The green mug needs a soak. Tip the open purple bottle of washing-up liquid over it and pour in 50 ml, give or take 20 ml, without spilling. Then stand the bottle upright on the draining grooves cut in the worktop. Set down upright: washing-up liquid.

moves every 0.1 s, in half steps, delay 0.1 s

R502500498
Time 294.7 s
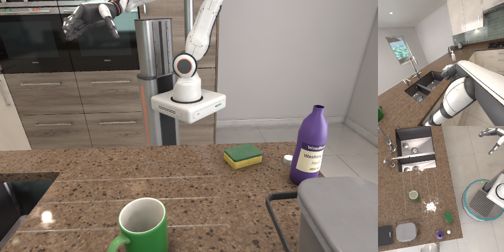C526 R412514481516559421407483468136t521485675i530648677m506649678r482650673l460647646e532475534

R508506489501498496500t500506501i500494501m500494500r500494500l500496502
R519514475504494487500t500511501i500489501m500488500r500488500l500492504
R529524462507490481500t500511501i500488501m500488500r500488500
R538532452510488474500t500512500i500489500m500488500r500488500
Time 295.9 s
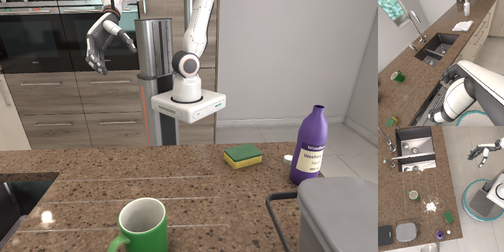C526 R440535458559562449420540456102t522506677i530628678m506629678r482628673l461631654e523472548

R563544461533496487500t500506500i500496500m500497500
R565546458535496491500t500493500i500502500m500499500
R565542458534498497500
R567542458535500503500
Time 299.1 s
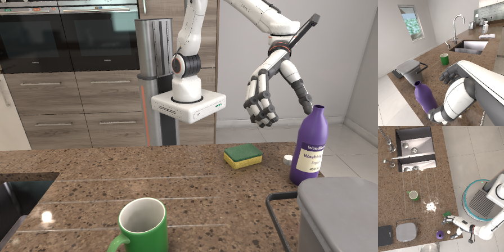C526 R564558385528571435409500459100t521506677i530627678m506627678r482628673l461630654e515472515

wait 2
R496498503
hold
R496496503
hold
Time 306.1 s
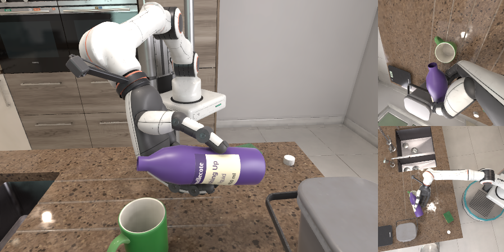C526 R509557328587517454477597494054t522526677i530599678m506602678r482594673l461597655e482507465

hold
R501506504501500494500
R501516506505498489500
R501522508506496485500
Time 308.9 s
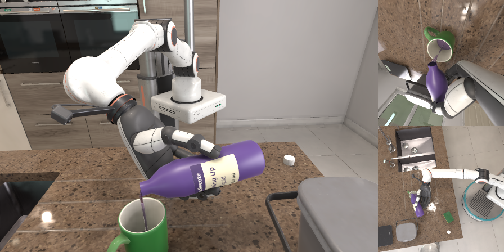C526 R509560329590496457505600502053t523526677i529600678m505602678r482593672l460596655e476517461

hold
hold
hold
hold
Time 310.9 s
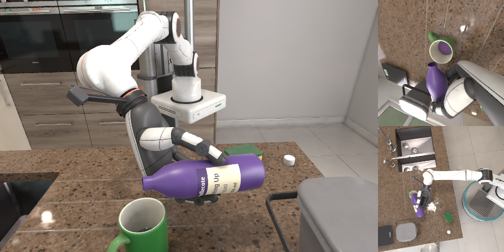C526 R510563329590511457486599496053t523526677i529600678m505602678r482593672l460596655e480511463

hold
hold
hold
hold
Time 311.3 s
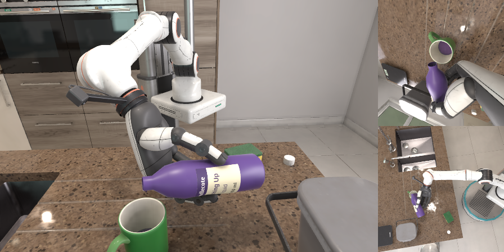C526 R510564329590511457486599496053t523526677i529600678m505602678r482593672l460596655e480511463

R499490504496500513500
R496484503492500527500
R496476503491500534500
R492480503493502533500
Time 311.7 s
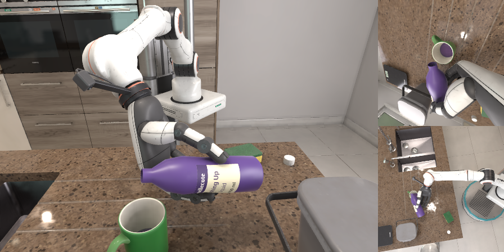C526 R509562329588521457473596492053t523526677i529600678m505602678r482593672l460596655e482507465

R489486506491502534500
R488490512491504534500
R487492520493506533500
R486494526493508533500
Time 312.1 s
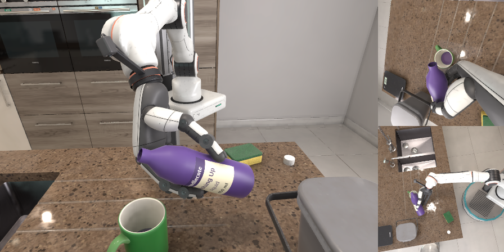C526 R506561330579539453450586487053t523526677i529600678m505602678r482593672l460596655e486499470

R484498529493510535500
R486498530493510533500
R486496530495510533500
R486498528495508533500
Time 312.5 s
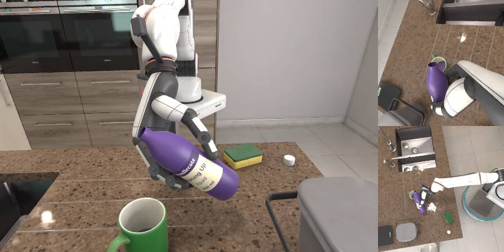C526 R502562335564554446430569486053t523526677i529600678m505602678r482593672l460596655e491489480

R486498528495508535500
R488502528497510535500
R488500528497510533500
R486504528497510533500
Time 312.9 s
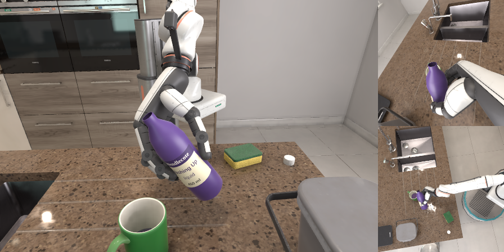C526 R498563341545566440413549488053t523526677i529600678m505602678r482593672l460596655e496484487

R486504528497510535500
R488506528497510535500
R488510526497510535500
R487518524499508533500
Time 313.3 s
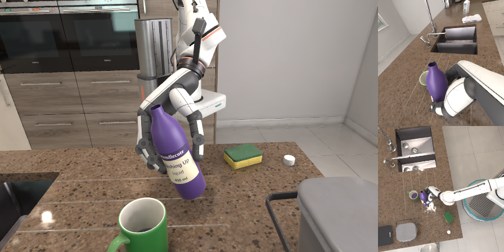C526 R494565346524573436403525493053t523526677i529600678m505602678r482593672l460596655e500481491

R491528521500508530500
R492538517499508524500
R495540511498506516500
R497534507499504508500
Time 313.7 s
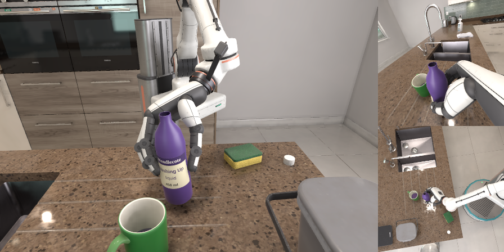C526 R491572350505576435400504497053t523526677i529600678m505602678r482593672l460596655e504482489

R501526504501502504500
R501514504
R501504504
R499500504500500500500
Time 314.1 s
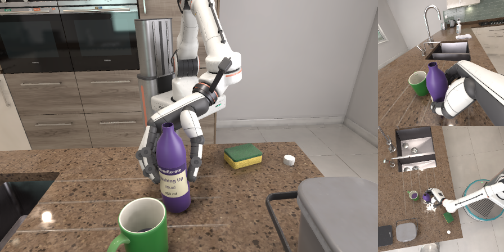C526 R491577350502576434400501499053t523526677i529599678m505602678r482593672l460596655e505484486

hold
hold
hold
hold
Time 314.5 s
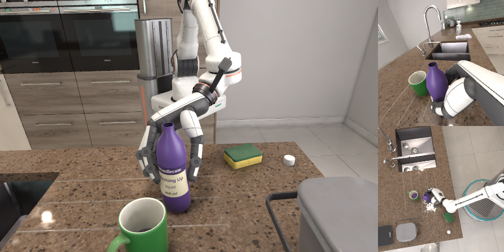C526 R491577350502576434400501498053t523526677i529599678m505602678r482592672l460596655e505484486

Rt499518497i500490498m501493498
Rt500507499i500496499m500497499r500499500
R500498502t500499500i500501500m500501500r500501500
Rt500499500l500501500
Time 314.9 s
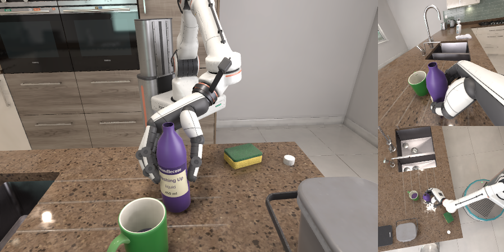C526 R491577350502576435400501499055t523525677i530599678m505602678r482592672l460596655e505484486

Rt500499500i500502500m500502500r500503500l500503500
R498496502t500499500i500503500m500503500r500503500l500504500
R499494504t500497500i500505500m500505500r500506500l500506500
R499492506t499492500i500512500m500510500r500514500l500515500
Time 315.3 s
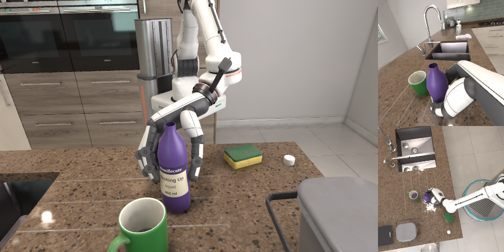C526 R491577350502576435400501499060t523522677i530602678m505605678r482595672l460599655e505484486

R500482516t499487499i500516500m500513500r500518501l500523500
R500470526t499485499i500518500m500516499r500524500l501523500
R500454540t499485500i500518500m501517500r500523500l501516499
R498444555t499485500i500517500m501517500r500521500l501512497
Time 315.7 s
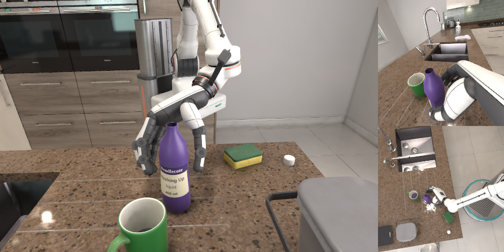C526 R491571355502575434400501499097t522506676i530624678m505624678r482622673l461627655e505480493

R497434567t500488501i500517500m500517500r500519500l500515494
R498432573500500502500t500485499i500515500m500517500r500518500l500514494
R501438575t500488498m500514499r500512499l500510495
R500446571t500492498i500506499r500509499l499508496
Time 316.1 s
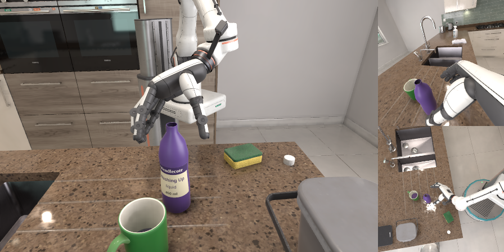C526 R490559368501575434400501499133t521489677i530644678m506643678r482644673l461641649e503474505

R500460557i500504499
R500470542
R499484522
hold
